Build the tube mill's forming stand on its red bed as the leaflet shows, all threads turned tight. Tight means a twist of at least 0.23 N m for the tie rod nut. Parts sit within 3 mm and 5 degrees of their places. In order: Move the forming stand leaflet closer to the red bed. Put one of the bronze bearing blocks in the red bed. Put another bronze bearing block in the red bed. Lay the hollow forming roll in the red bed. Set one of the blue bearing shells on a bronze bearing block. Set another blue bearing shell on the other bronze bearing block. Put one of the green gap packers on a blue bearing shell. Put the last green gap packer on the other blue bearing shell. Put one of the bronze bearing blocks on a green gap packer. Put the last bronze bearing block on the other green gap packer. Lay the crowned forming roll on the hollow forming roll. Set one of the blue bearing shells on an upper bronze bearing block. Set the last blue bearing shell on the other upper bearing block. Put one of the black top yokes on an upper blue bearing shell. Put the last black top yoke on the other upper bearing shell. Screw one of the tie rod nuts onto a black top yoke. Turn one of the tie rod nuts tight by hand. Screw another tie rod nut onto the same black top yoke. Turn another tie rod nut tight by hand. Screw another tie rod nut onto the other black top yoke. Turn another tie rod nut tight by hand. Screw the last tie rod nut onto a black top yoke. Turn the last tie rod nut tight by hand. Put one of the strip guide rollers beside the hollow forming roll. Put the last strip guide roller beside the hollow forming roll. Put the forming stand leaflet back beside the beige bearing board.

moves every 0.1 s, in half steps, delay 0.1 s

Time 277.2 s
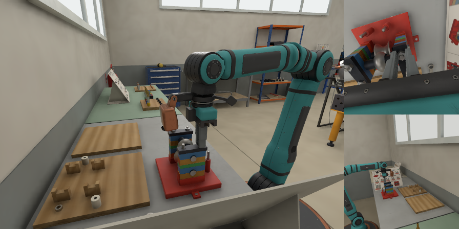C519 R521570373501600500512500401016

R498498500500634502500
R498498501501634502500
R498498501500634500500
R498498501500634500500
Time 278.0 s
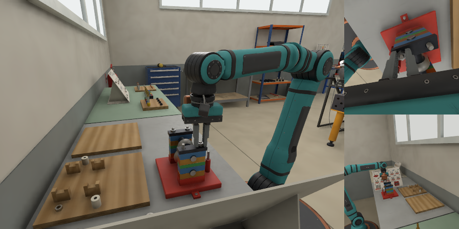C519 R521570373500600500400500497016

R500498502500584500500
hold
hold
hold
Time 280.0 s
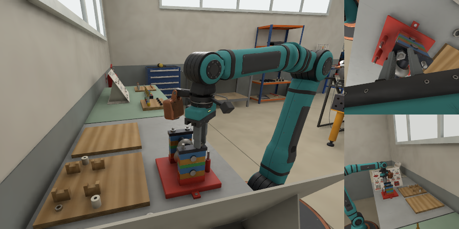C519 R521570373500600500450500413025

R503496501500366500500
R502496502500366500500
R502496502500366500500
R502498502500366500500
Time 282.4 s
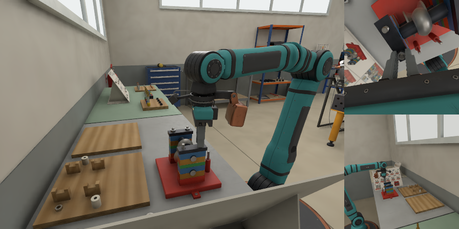C519 R521569373500600500503500600016

R502498500500506500500
R502498500500542500500
R502498500500586500500
R502498500500618500500
R502498499500630500500
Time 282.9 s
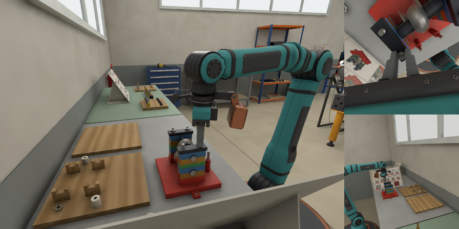C519 R521569373500600500525500597016

R502498499500634500500
R502498499498634501500
R501498498499634502500
R501498498499634502500
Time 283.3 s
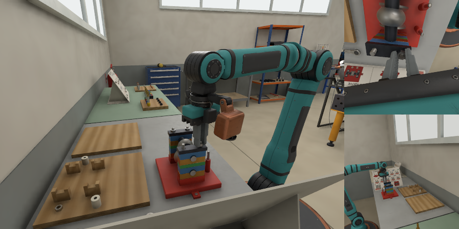C519 R521570373500600500588500548016

R501498498499634502500
R500498500500634502500
R500498500500634502500
R500498500501634502500
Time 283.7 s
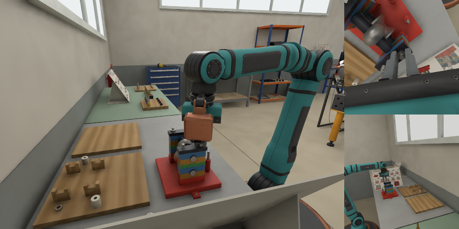C519 R521570373501600500595500468016

R500498500499634503500
R500498500500634503500
R500498500499634502500
R500498500499634502500
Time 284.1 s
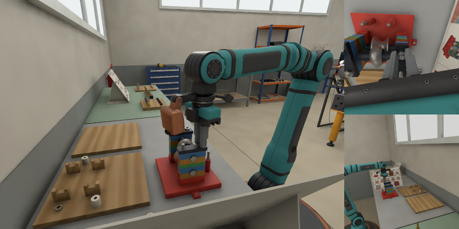C519 R521570373500600500540500408016

R498498500500634502500
R498498500500634500500
R498498500500634500500
R498498501501634502500
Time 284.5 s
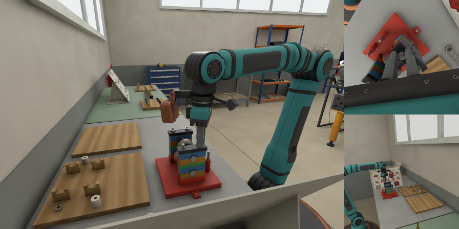C519 R521570373500600500459500409016

R498498501501634502500
R499498501501634501500
R499498502502634501500
R499498502500634500500
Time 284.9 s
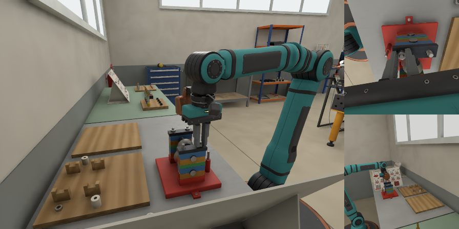C519 R521570373500600500405500469016

R500498502500634500500
R500498502500602500500
R501498502500556500500
hold
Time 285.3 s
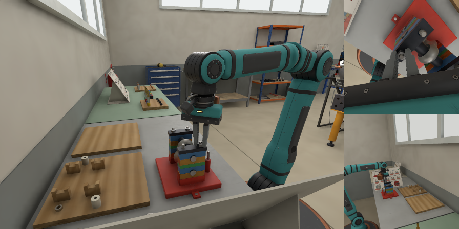C519 R521570373500600500411500545016

R501498502500504500500
hold
hold
R501498502500500500510
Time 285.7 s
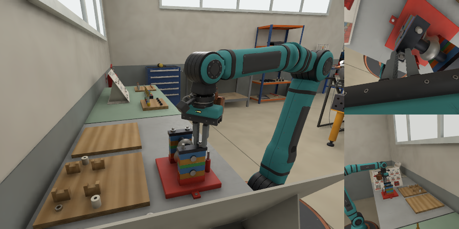C519 R521570373500600500415500553016

R501498502500500500509
R501498502500498500500
R503498501500466500500
R503498501500422500500
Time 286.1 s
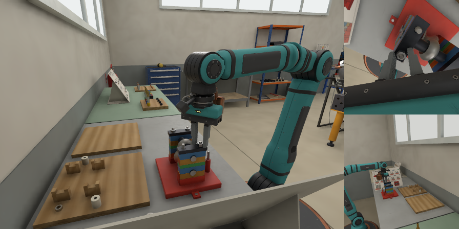C519 R521570373500600500414500552025

R503498501500386500500
R503498501500370500500
R502498502500366502500
R502498502500366502500
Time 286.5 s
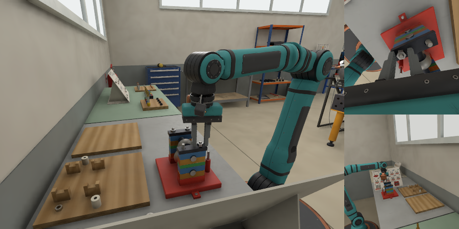C519 R521570373501600500401501487025

R502498500500366502500
R502498501500366500500
R502498501500366500500
R501498502500366500500
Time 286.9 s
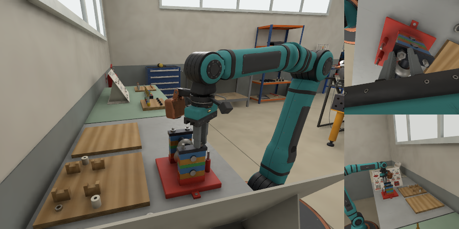C519 R521570373500600500443500418025

R503498501500366500500
R502498499500366500500
R502498500500366500500
R502498500498366500500
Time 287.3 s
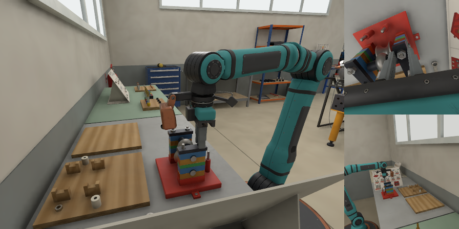C519 R521570373500600501522500403025

R501498503498366499500
R502498501500366500500
R501498501500366500500
R503498500500366500500
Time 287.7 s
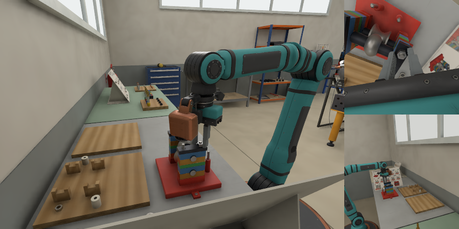C519 R521570373500600500587500451025

R501498502500366500500
R502498502500366500500
R502498500500366500500
R502498500500366498500
